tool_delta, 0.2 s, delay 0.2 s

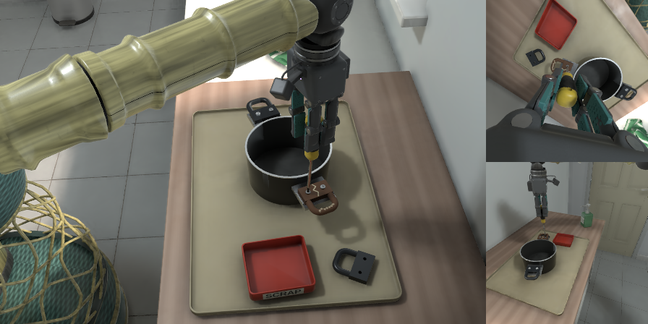R 82 603 625, 1 100 -2, -45 2 89, 27. Camera 836, -4 73 68, 100 5 0

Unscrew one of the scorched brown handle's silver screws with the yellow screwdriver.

R503503502499499401491
